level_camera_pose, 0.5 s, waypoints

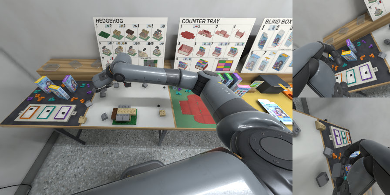R -248 398 393, -33 86 39, -86 -10 -50, 14, tips 17 25 108, 26 66 109, 6 45 64, -13 42 57. L -459 194 167, 1 100 1, 26 1 -97, 22, tips 18 -20 107, 26 -73 109, 6 -44 75, -13 -40 67. Head -14 51. Camera 498, 0 77 63, 100 0 0
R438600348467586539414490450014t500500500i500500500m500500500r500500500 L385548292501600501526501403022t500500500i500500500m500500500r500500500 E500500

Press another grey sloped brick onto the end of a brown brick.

R453600327450586508466489406000t503516494i499483492r500499500 Li500501500
